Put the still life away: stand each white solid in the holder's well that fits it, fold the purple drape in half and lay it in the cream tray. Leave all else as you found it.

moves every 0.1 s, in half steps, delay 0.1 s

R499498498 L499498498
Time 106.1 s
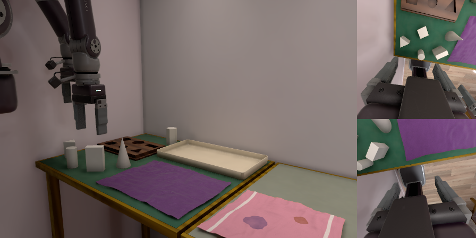C511 R437545438500600500577500436094e428421420 L403534502501600501576500435094e372421472

B503497500
B511489500
B521479500
B530470500
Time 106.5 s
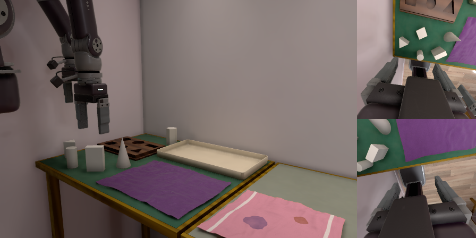C511 R441545438501600500577500436094e434421421 L408533502501600501576499435094e379421473

B537463500
B541459499
B542458499
B540461500
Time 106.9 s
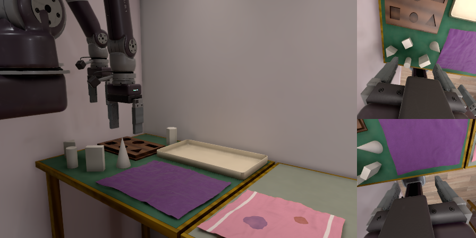C511 R468546440500600500576500436094e459421423 L434534504500600500576500435094e403421475

B535465500
B528472500
B519481500
B509491500
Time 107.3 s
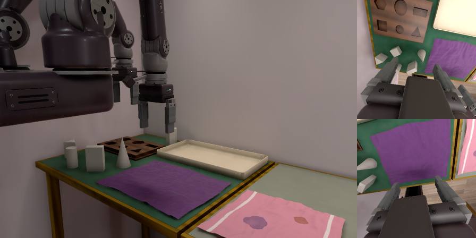C511 R486546441500600501577501436094e476421424 L452534505500600501576500435094e421420476

hold
hold
hold
hold
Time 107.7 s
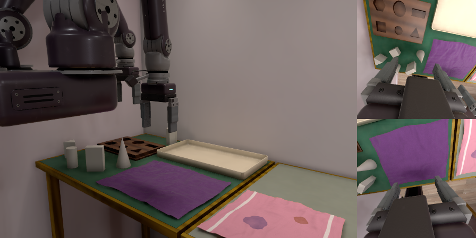C511 R485545441501600501577500436094e477421424 L451533505501600501576500435094e421421476

hold
hold
hold
hold
